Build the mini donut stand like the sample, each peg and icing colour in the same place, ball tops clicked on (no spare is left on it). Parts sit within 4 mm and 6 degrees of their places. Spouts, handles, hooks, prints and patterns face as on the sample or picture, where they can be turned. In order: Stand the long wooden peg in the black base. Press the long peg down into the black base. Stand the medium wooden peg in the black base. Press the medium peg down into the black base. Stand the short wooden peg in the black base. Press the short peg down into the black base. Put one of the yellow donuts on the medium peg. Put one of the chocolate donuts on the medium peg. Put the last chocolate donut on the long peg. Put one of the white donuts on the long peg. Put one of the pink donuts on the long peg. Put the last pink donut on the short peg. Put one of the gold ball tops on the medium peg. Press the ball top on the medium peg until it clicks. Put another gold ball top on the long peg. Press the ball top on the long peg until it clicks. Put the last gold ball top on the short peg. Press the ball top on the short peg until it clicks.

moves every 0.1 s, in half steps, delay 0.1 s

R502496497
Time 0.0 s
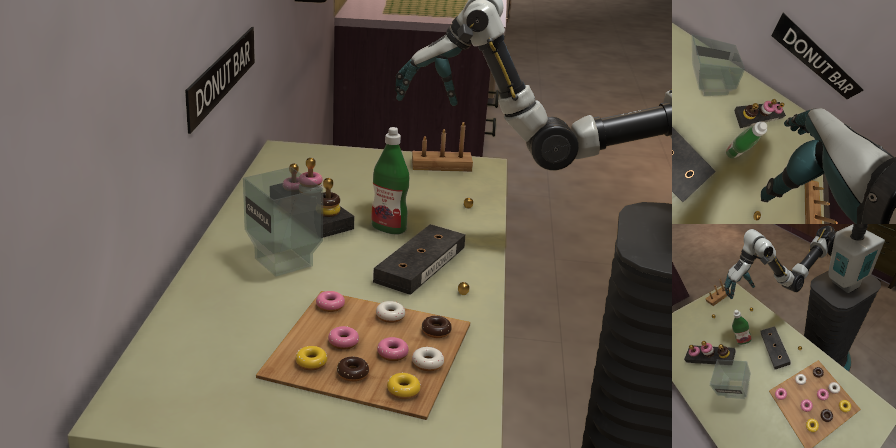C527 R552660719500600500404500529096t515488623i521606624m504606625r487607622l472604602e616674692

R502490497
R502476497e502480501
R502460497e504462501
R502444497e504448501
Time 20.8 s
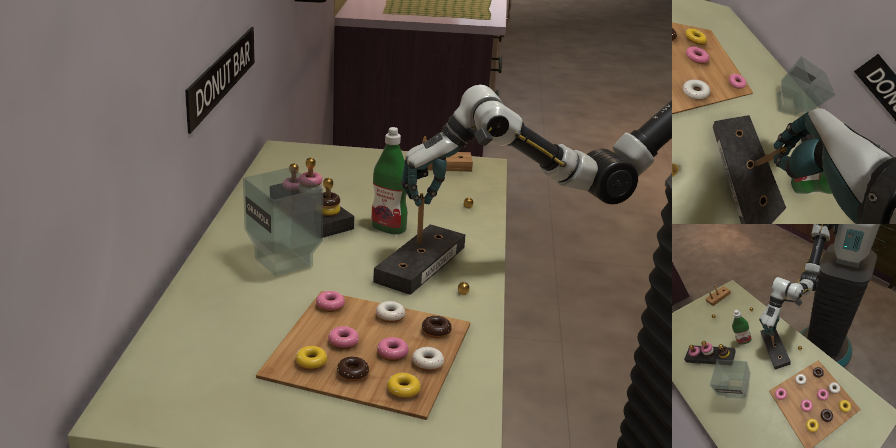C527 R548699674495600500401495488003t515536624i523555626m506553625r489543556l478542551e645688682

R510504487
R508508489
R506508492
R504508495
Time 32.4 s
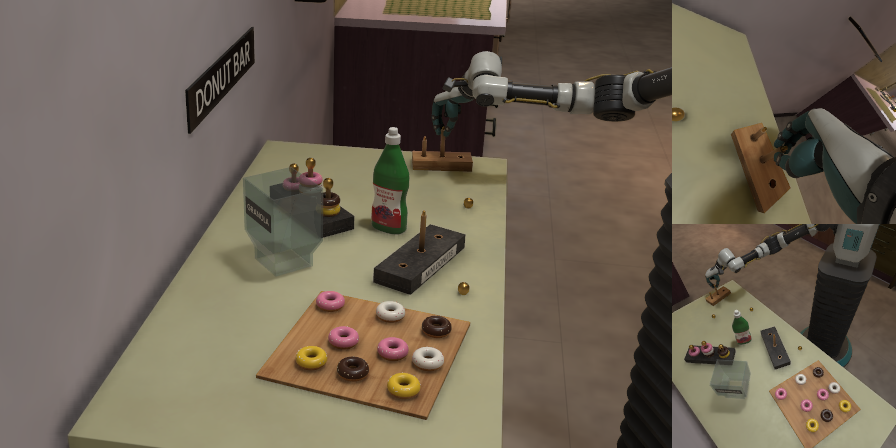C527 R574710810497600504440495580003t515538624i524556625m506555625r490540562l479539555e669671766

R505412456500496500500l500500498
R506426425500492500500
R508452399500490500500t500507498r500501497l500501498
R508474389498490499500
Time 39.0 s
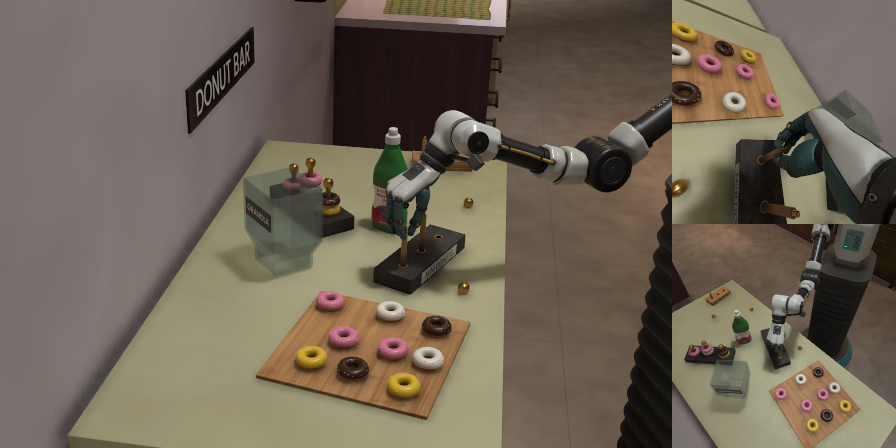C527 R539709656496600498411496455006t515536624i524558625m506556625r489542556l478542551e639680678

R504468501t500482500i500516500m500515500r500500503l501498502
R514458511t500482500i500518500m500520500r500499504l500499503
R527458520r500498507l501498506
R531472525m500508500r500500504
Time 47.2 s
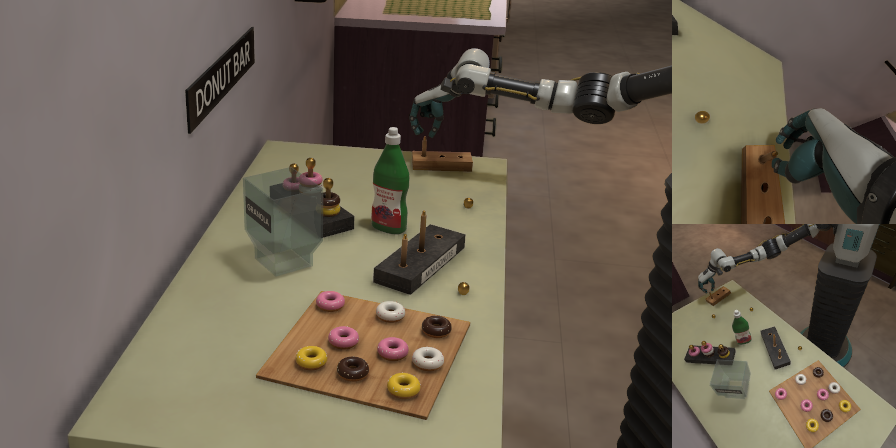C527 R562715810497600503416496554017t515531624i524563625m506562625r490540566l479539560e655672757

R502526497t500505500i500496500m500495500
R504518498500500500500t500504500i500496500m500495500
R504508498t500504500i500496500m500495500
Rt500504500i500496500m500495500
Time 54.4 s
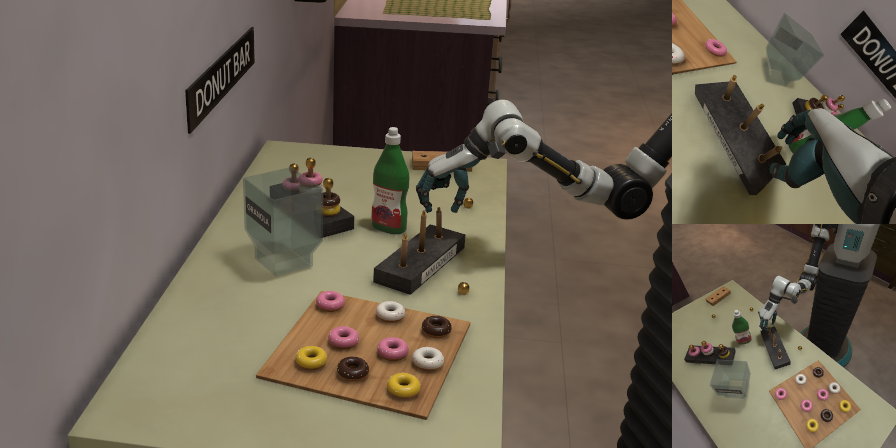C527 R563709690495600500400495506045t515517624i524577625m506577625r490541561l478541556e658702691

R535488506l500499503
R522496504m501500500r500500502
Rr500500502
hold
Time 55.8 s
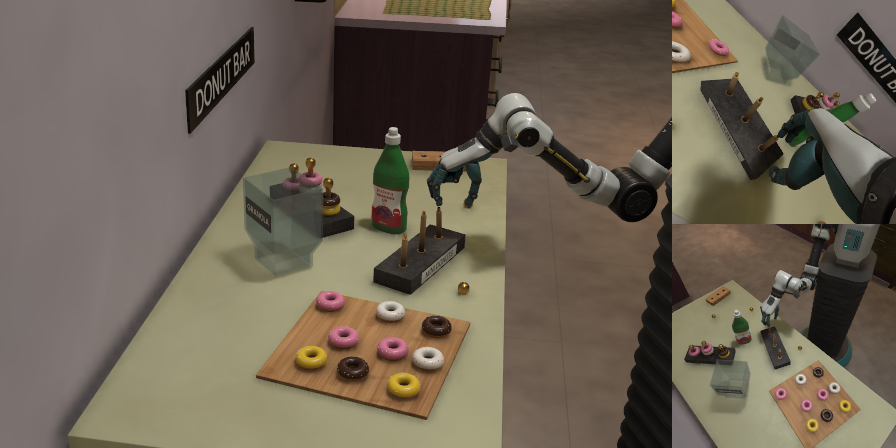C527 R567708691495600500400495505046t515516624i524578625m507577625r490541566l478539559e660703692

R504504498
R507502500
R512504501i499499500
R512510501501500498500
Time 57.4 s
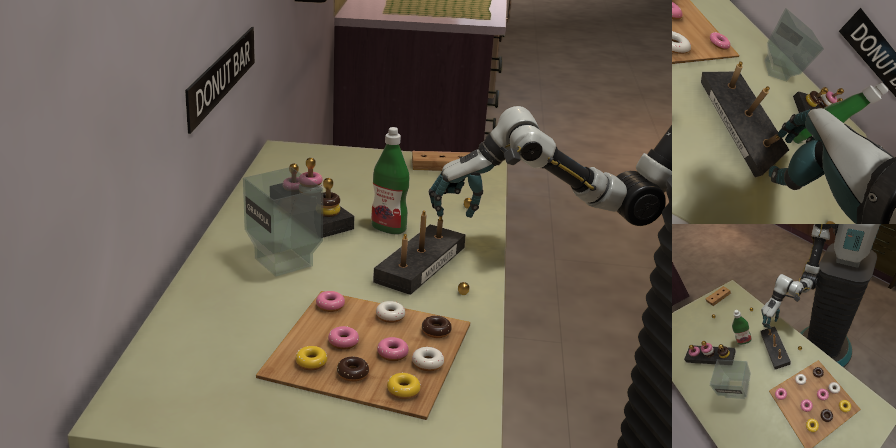C527 R568714691493600500400493506047t515516624i524578626m507577625r490541566l478539559e665706693

R502468497i500509500
R501442498
R502432497i499500500
R504432498i500498500
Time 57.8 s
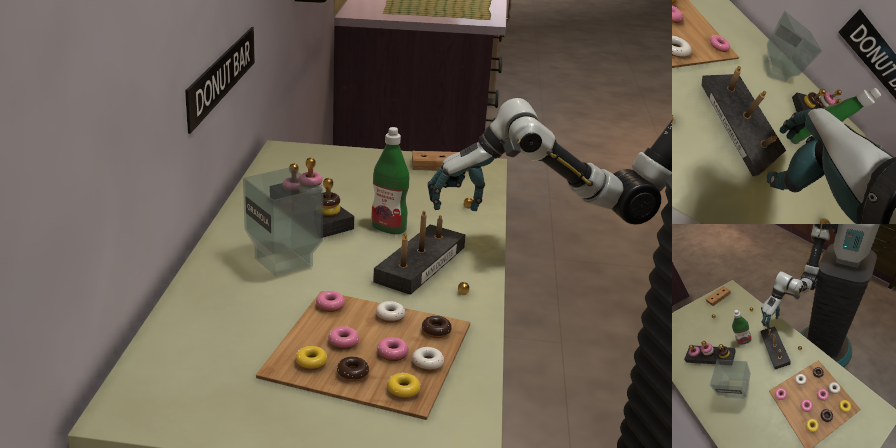C527 R568707691495600500400495506063t514508624i524588626m507585625r490541566l478539559e660703692

R504448498
R503462500
R501480498i500499500
hold
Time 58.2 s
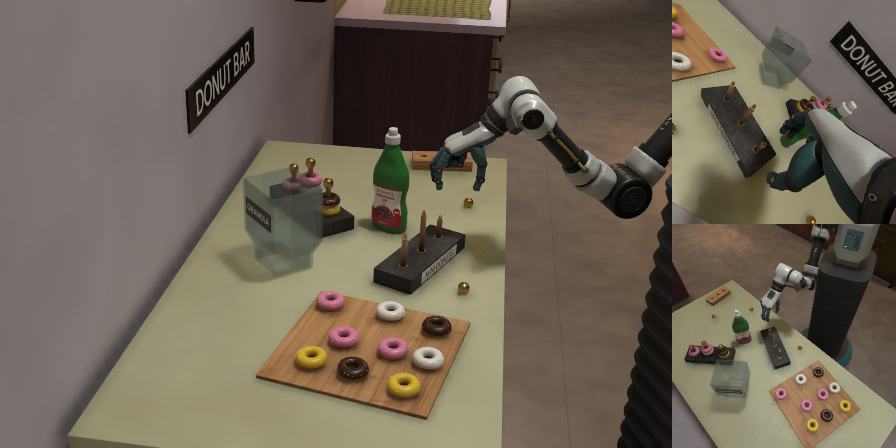C527 R569697691496600500400496505063t515508624i524586626m507585625r490541566l478539559e656700691

hold
hold
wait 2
B503505500
B508512499
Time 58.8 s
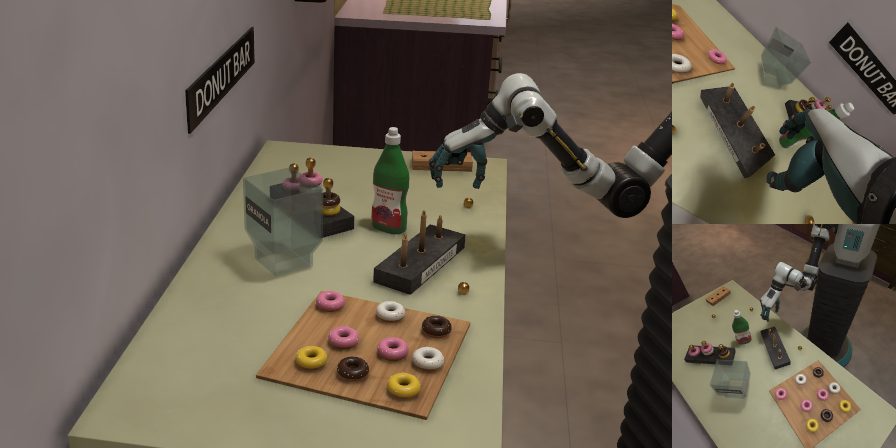C527 R569697691496600500400496505062t515508624i524585626m507585625r490541566l478539559e655700690

B513521498
B518530497
R498498489 B523538496
B527544496
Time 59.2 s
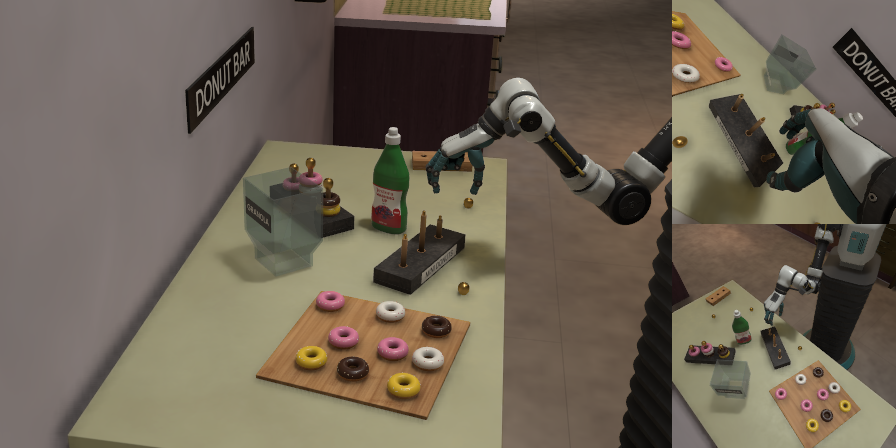C527 R565697678496600500400496506062t515508624i524585626m507585625r490541566l478539559e651700676

B530548496
B533552495
B535556495
B535558495
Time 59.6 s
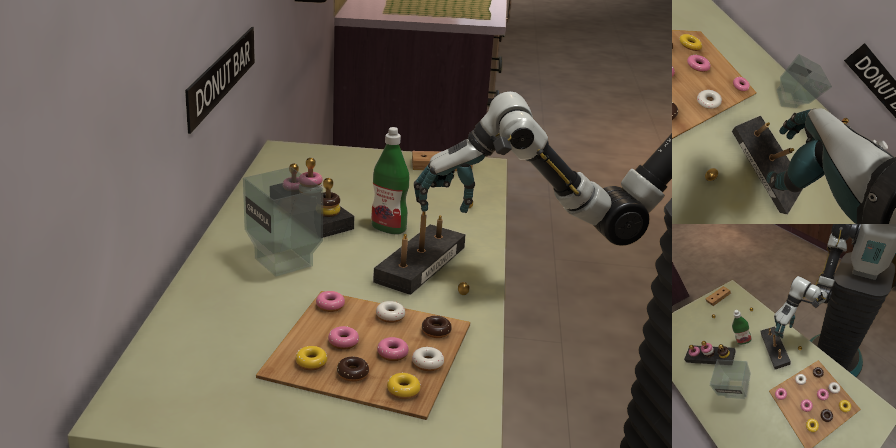C527 R556697655496600500400496508062t515508624i524585626m507585625r490541566l478539559e643700652

B535557495
B534555495
B533552495
B530548495
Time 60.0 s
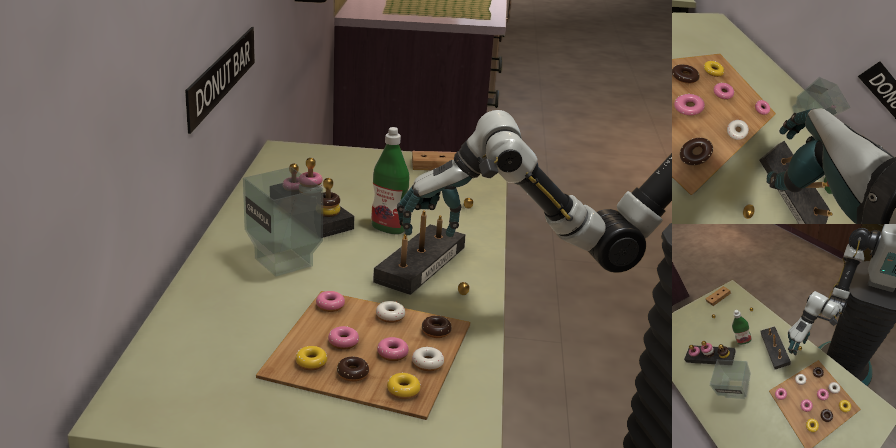C527 R547697629496600501401496509062t515508624i524585626m507585625r490541566l478539559e634700627

B526542496
B522536497
B518529497
B513522498
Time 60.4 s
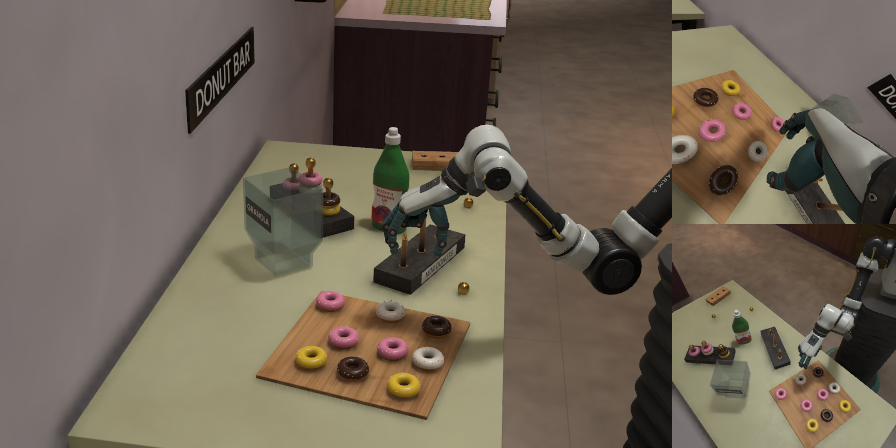C527 R540697613496600501401496510062t515508624i524585626m507585625r490541566l478539559e627700610

B507513499
hold
hold
hold
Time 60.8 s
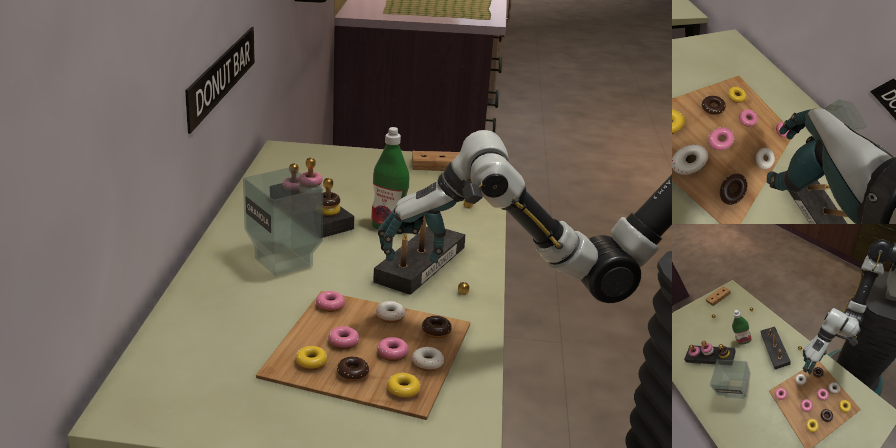C527 R539697610496600501401496511062t515508624i524585626m507585625r490541566l478539559e626700606

hold
hold
hold
hold
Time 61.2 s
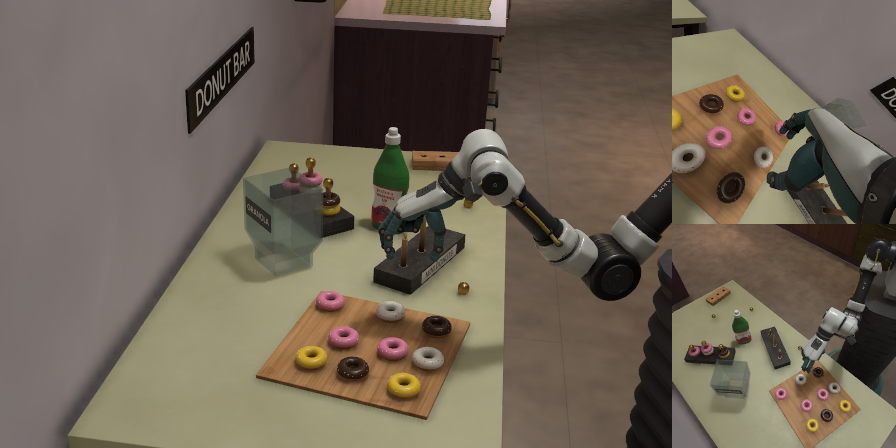C527 R539697610496600501401496511062t515508624i524585626m507585625r490541566l478539559e626700606

hold
hold
hold
R502500491500494497500
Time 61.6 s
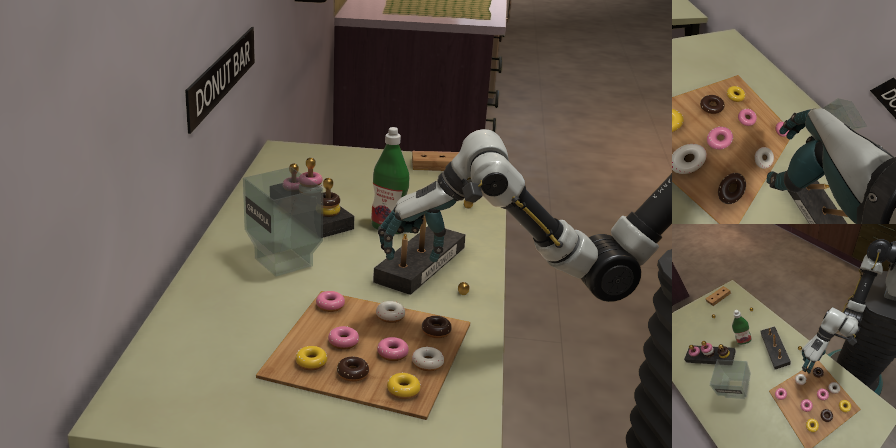C527 R539697610496600501401496511062t515508624i524585626m507585625r490541566l478539559e626700606

R500502483499488494500
R501506476500480497500
R500510470500474500500
R501514466500468500500
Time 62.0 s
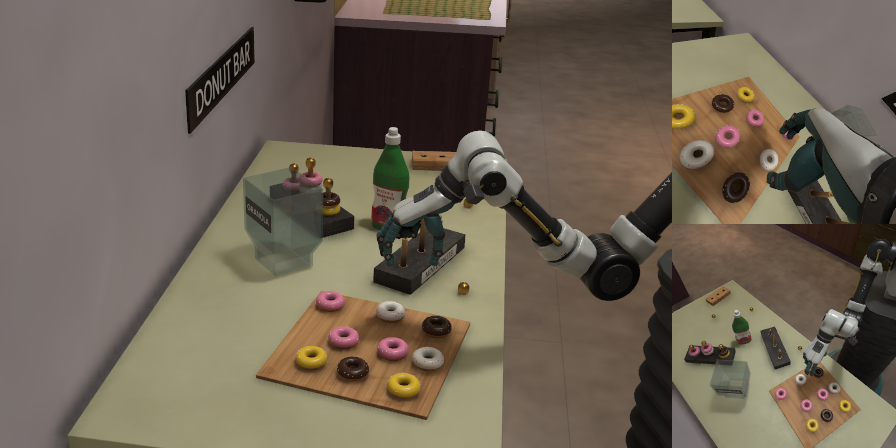C527 R539699606498600500400498497062t515508624i524585626m507585625r490541566l478539559e626700605

R500514463500466500500
R500516460500464500500
R498516459500464500500
R498514459500464500500
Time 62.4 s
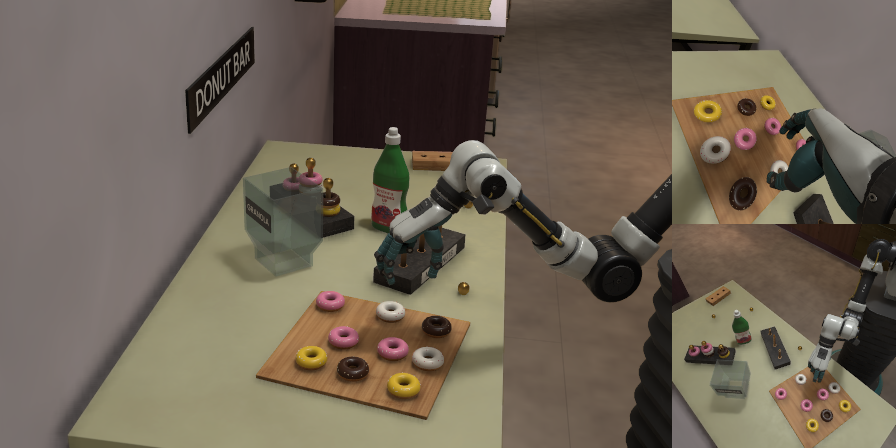C527 R538703598499600500404499471062t515508624i524585626m507585625r490541566l478539559e626700604

R500514460500464500500
R500516460500464500500
R499514462499464502500
R499514462499464502500
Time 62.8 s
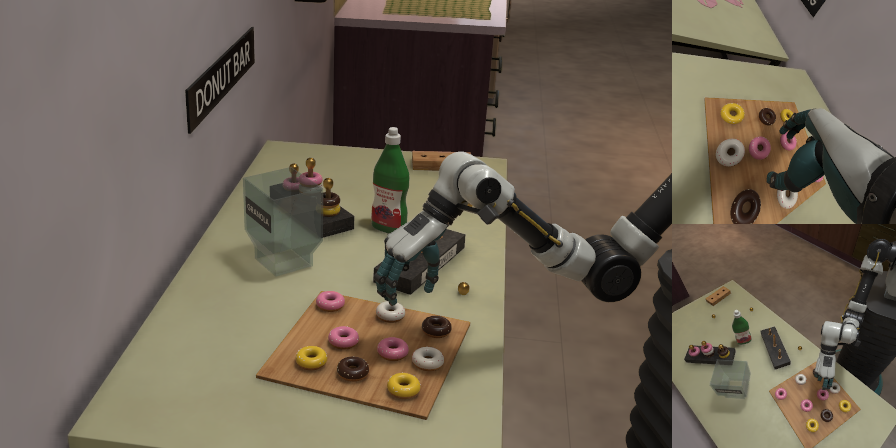C527 R537707590499600499415499447062t515508624i524585626m507585625r490541566l478539559e625699603

R499514462500464500500
R500516460500464500500
R500516460500464500500
R500514460499464502500
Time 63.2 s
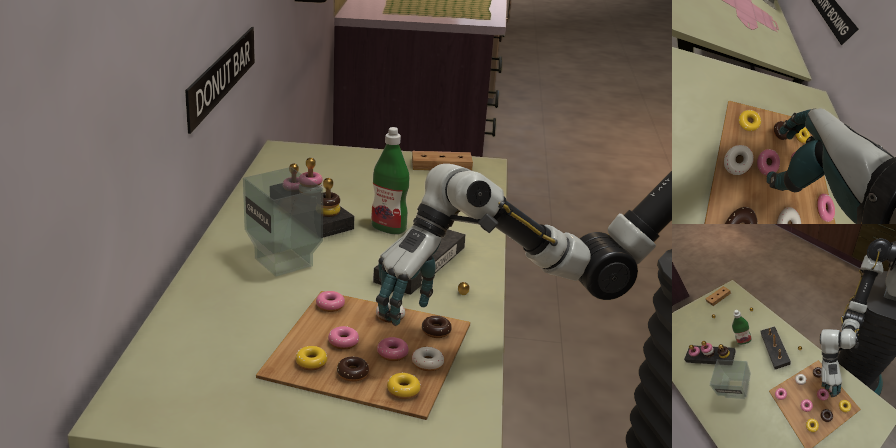C527 R536711582499600499432499427062t515508624i524585626m507585625r490541566l478539559e622697602

R500514460500464500500
R500516460500464500500
R500514460500466500500
R500516460500466500500
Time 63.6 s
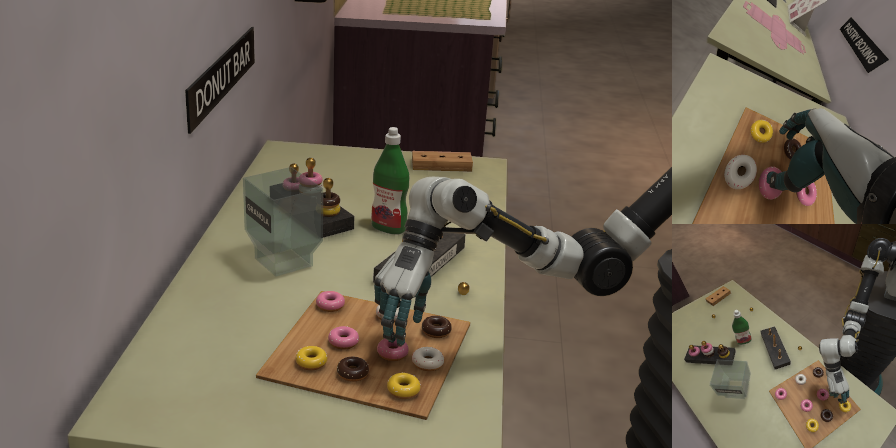C527 R535715574499600499453499412062t515508624i524585626m507585625r490541566l478539559e619693599

R500516460500464500500
R500514460499464502500
R500514460499464502500
R500516463500466500500
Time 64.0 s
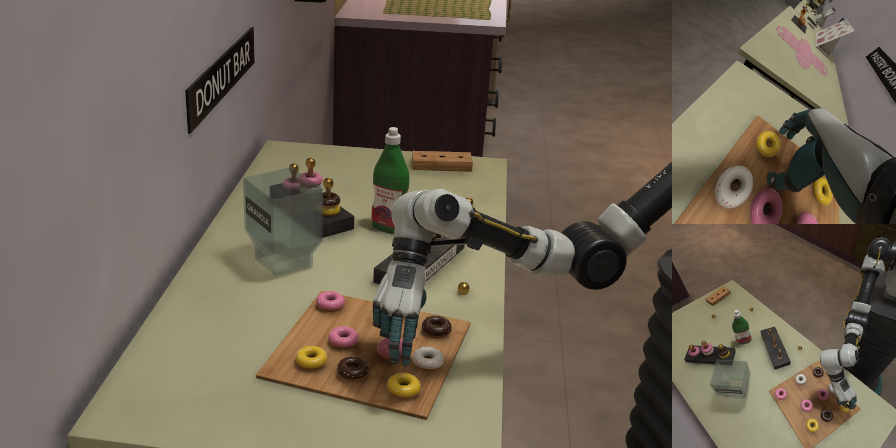C527 R535719566499600498478498402062t515508624i524585626m507585625r490541566l478539559e614687596

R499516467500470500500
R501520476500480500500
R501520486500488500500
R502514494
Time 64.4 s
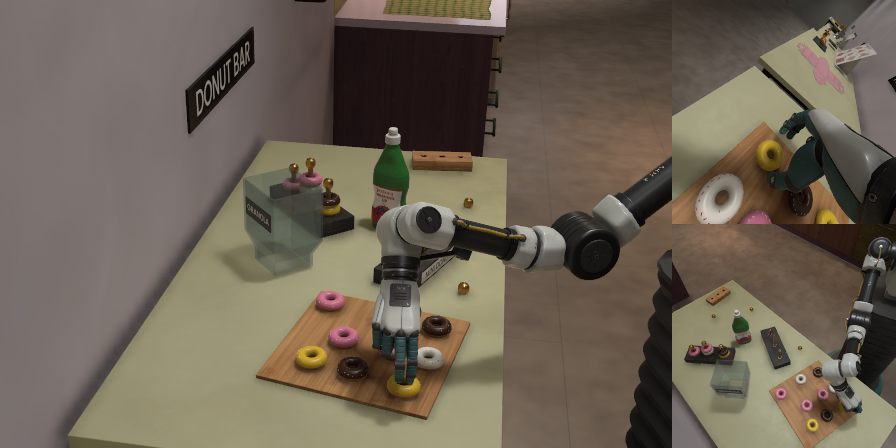C527 R534724561500600498495498400062t515508624i524585626m507585625r490541566l478539559e610682594

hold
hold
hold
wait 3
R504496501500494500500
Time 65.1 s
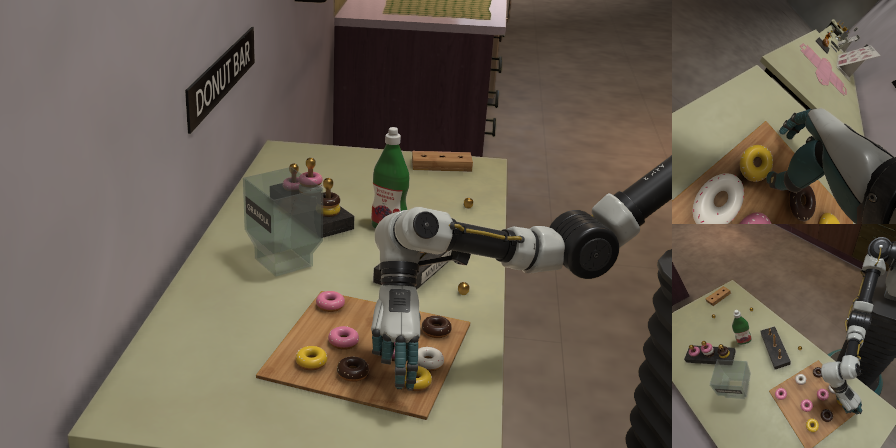C527 R534725561500600498495498400062t515508624i524585626m507585625r490541566l478539559e610682594

R508496503500490500500
R511496506500482500500
R514498508500474500500
R516496512502470501500
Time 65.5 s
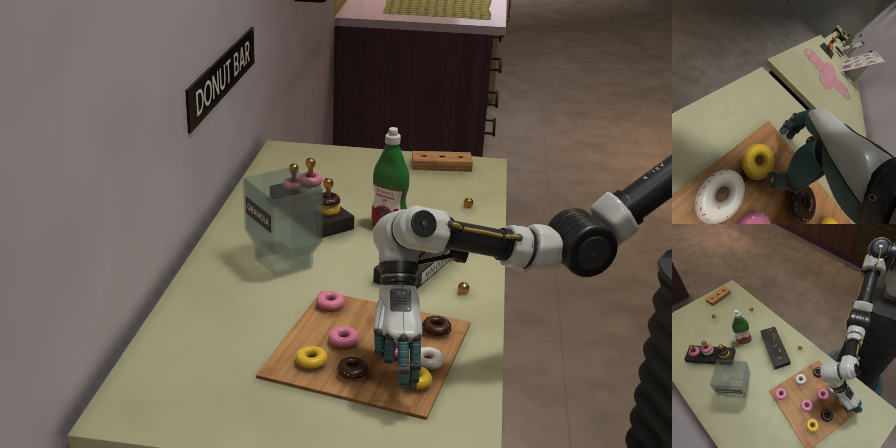C527 R535724562500600498505498400062t515508624i524585626m507585625r490541566l478539559e608680594

R518496513500468500500
R516496512500468500500
R515496513500470500500
R511496508500478500500
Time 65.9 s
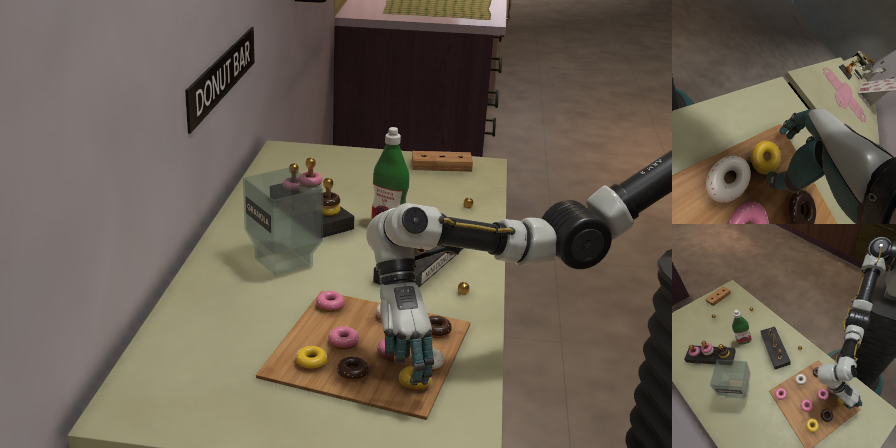C527 R538724564500600498528498404062t515508624i524585626m507585625r490541566l478539559e606677595

R509498504500486500500
hold
hold
hold
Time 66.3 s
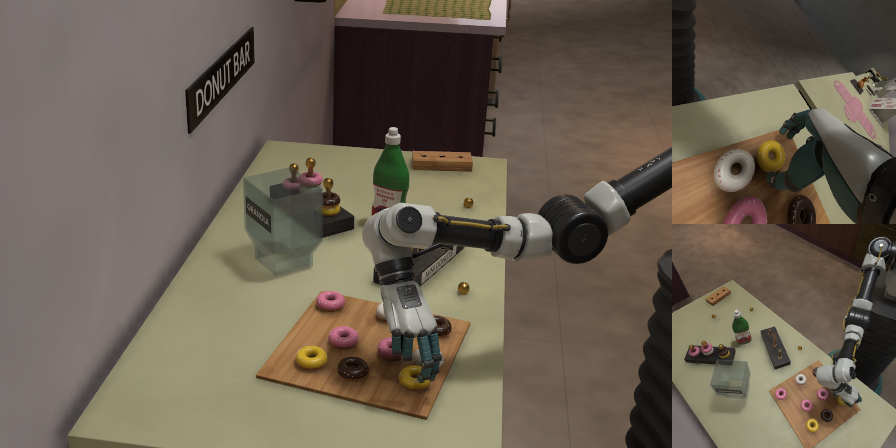C527 R539725566501600498536498407062t515508624i524585626m507585625r490541566l478539559e605676595

hold
hold
R503496500
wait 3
R504512498
R504526498t500506500i500495500m500495500
R504532498
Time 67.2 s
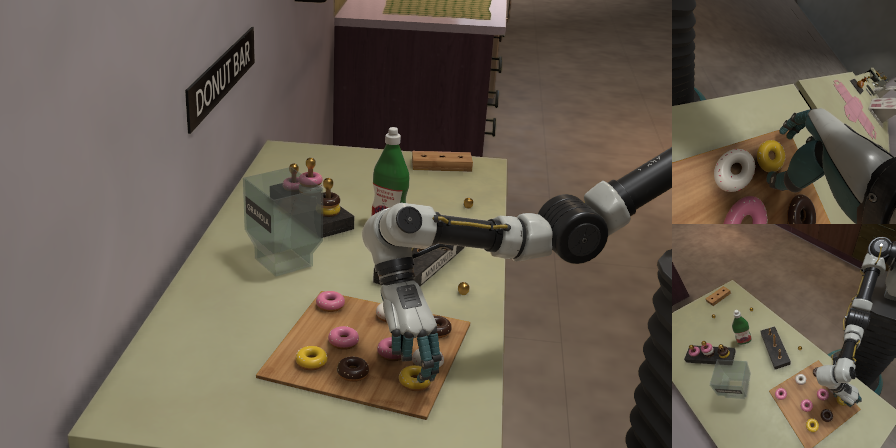C527 R539727566501600498536498407062t515508624i524585626m507585625r490541566l478539559e605676595

R501528498i500495500m500495500
R501516498t500505500i500495500m500495500
Ri500495500m500495500
R504498498t500499500i500495500m500498500
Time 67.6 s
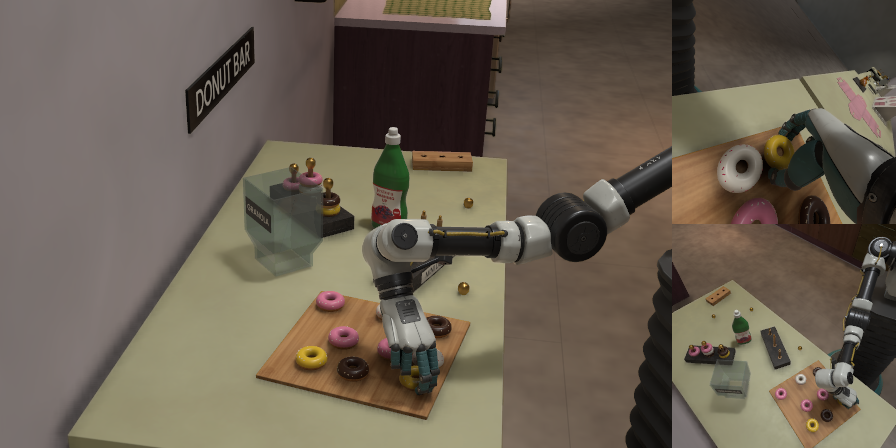C527 R539732566501600498536498407050t515514624i524579626m507579625r490541566l478539559e604675595

Rt501503500i499499500
Rr500500498l501500499
Rt501505500m500499500l501500498
Rt500504500i500499500r500500497
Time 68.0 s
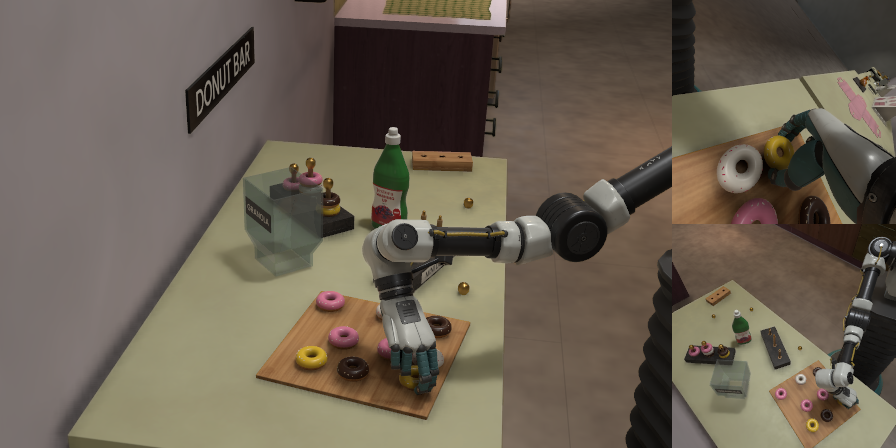C527 R539732565501600498536498407049t515514624i523578626m507578625r490541565l479539559e605675595

hold
R503488500
R504472501
R502452514502504501500
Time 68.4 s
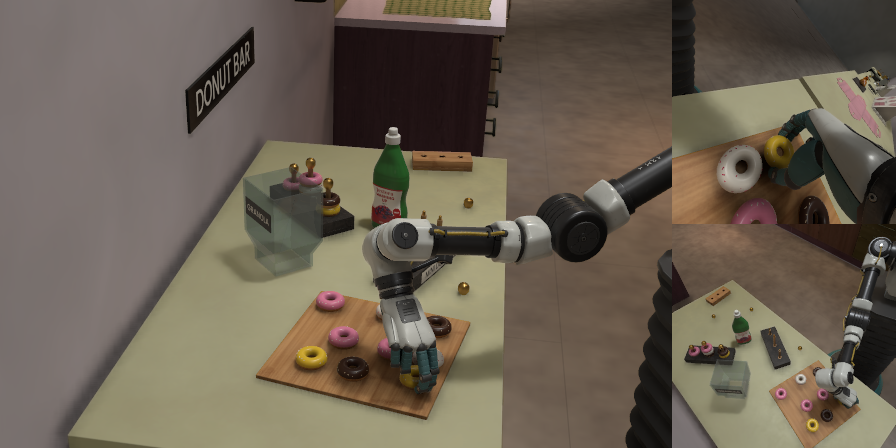C527 R539730566501600498536498407048t515515624i524578626m507578626r491541563l479539557e605675595

R499432534502510501500
R496430562500518500500
R496446589498526499500
R494464605500532500500i500498500m500497500l500500499
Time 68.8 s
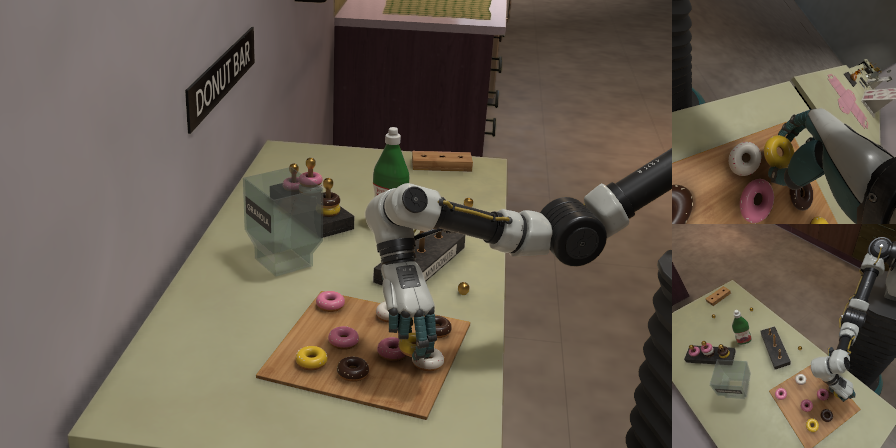C527 R539717578500600498524498403048t515515624i524578626m507578626r491541563l479539557e607681604

R494470610500534500500
R492472611500534500500
R492472611500534500500
R494472610500534500500
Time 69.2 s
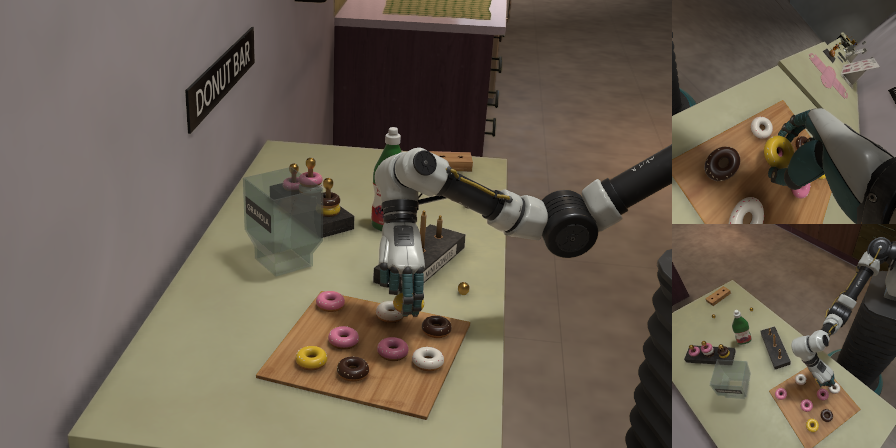C527 R537712602499600499499499400047t515515624i524577626m507577626r491541563l479539557e610685623

R494472610500534500500
R494472610500532500500
R492472611500532500500
R494472610500534500500
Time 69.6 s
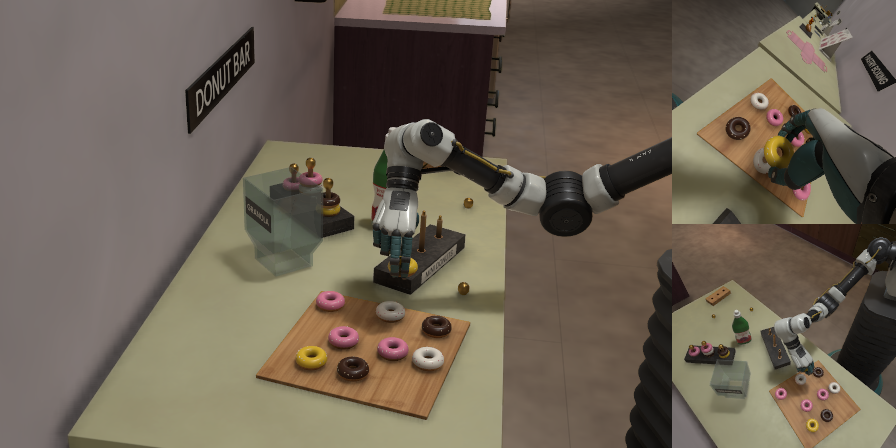C527 R535707626499600498475498403047t515515624i524577626m507577626r491541563l479539557e613682641

R495472611500534500500
R495472608500532500500
R494474600500530500500
R495484581502526501500t499503499
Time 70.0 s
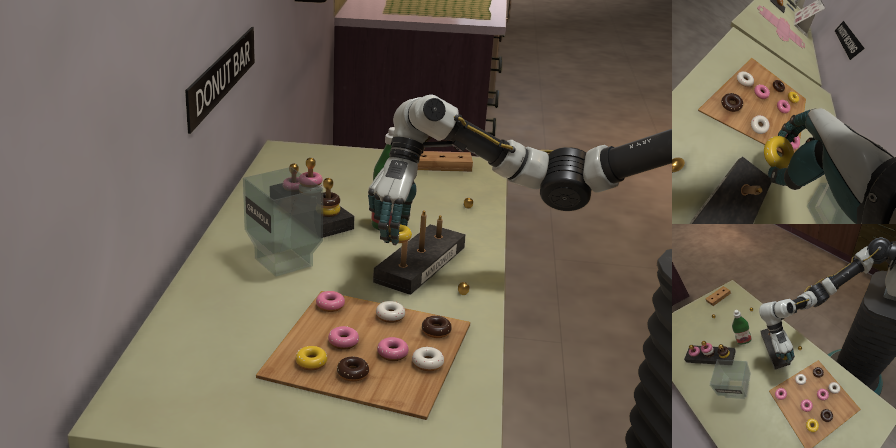C527 R534702649499600498453498412047t515515624i524577626m507577626r491541563l479539557e617676656

R498502550502516501500
R502510524500508500500
R502504507
hold
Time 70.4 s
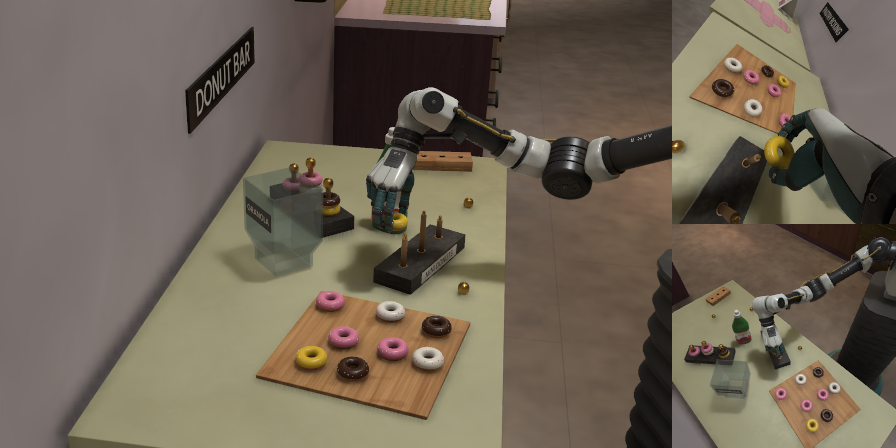C527 R533703657499600498446498416046t514515624i524577626m507577626r491541563l479539557e619675659

R502496497502500501500
hold
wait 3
R504496495
hold
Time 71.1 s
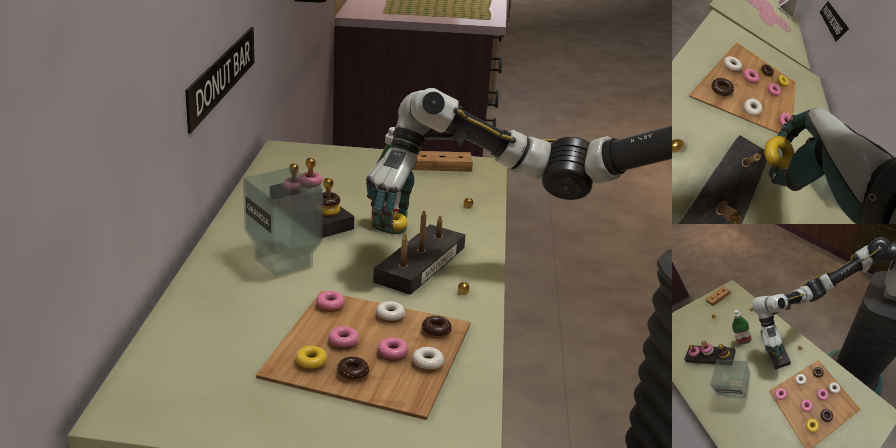C527 R533703656499600499446498416046t514515624i524577626m507577626r491541563l479539557e619675659

hold
hold
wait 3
R513504500
R524512501
